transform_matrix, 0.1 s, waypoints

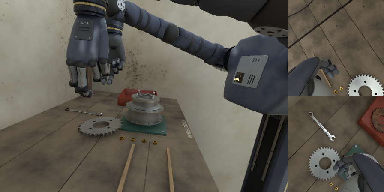R 646 24 191, 8 64 -77, -9 -76 -64, 61, tips 15 9 124, 24 85 125, 6 84 125, -10 40 66, -21 39 59. L 660 148 192, -8 -64 -77, -9 -76 64, 60, tips 15 -9 125, 24 -84 125, 6 -84 125, -10 -40 66, -21 -39 60. Base. Camera 572 515 246, -12 -96 -23, -99 11 8
right matrix: 0.993 -0.089 0.075 0.646 -0.116 -0.761 0.638 0.024 0.000 -0.643 -0.766 0.191; gripper: 0.061; thumb: 0.015 0.009 0.124; index: 0.024 0.085 0.125; middle: 0.006 0.084 0.125; ring: -0.010 0.040 0.066; little: -0.021 0.039 0.059
left matrix: 0.993 -0.095 -0.076 0.660 -0.122 -0.760 -0.638 0.148 0.002 0.642 -0.766 0.192; gripper: 0.060; thumb: 0.015 -0.009 0.125; index: 0.024 -0.084 0.125; middle: 0.006 -0.084 0.125; ring: -0.010 -0.040 0.066; little: -0.021 -0.039 0.060
base: 0.000 0.000 0.000

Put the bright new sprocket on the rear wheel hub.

right matrix: 0.992 -0.092 0.081 0.644 -0.123 -0.761 0.637 0.004 0.003 -0.642 -0.767 0.190; gripper: 0.060; index: 0.024 0.084 0.125; little: -0.021 0.039 0.060
left matrix: 0.992 -0.098 -0.074 0.663 -0.123 -0.760 -0.639 0.133 0.006 0.643 -0.766 0.191
